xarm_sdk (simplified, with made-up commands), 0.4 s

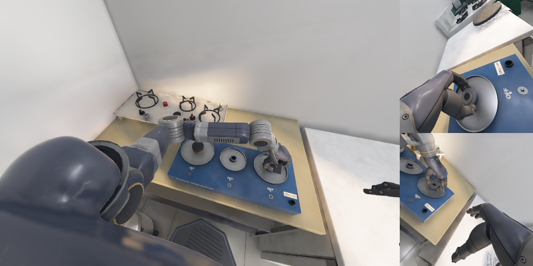R 368 -351 224, 0 0 -100, 94 34 0, 96, tips 15 -12 123, 21 106 124, 4 106 125, -13 107 122, -28 104 102. L 469 -113 91, 1 -2 -100, -54 84 -3, 39, tips 16 -18 124, 24 -72 125, 6 -72 125, -10 -43 56, -22 -42 51. Base. Head 28 50. Camera 101 34 612, 57 30 -77, 47 -88 0
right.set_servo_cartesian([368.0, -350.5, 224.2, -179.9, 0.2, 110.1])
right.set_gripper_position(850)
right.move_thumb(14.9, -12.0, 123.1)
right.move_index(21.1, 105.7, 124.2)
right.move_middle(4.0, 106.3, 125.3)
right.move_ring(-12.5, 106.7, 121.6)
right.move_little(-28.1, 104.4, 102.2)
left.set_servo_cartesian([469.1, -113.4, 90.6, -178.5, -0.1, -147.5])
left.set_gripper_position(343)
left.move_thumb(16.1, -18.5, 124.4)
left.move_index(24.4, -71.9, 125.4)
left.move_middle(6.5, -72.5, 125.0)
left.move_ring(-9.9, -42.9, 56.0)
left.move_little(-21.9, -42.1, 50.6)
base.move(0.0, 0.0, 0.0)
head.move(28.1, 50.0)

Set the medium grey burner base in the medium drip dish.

right.set_servo_cartesian([368.1, -350.5, 224.2, -179.9, 0.2, 110.1])
left.set_servo_cartesian([469.3, -113.3, 93.2, -178.5, 0.0, -147.5])
left.set_gripper_position(415)
left.move_thumb(16.2, -13.4, 124.7)
left.move_index(24.7, -76.5, 125.6)
left.move_middle(6.5, -77.1, 125.3)
left.move_ring(-10.1, -42.8, 55.9)
left.move_little(-21.6, -42.1, 50.5)
head.move(27.9, 50.0)
